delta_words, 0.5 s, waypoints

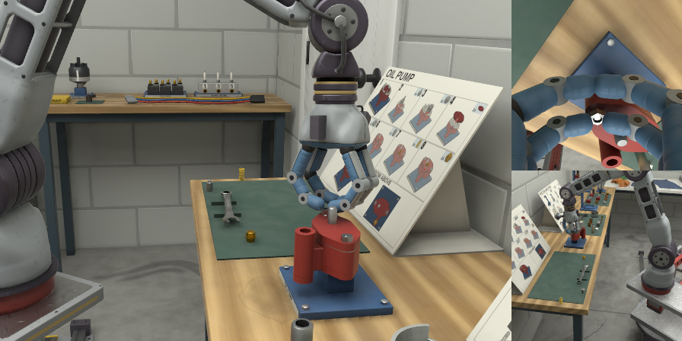R 113 247 705, 2 99 -12, 78 -9 -62, 0, tips 19 -8 130, 18 5 130, -18 12 131, -18 -12 130. Camera 343, 0 26 96, 100 -2 0

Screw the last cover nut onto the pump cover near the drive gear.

R right 1 down 1 near 1 cw 2 open 11t500494500i500509500m500502499r500497500
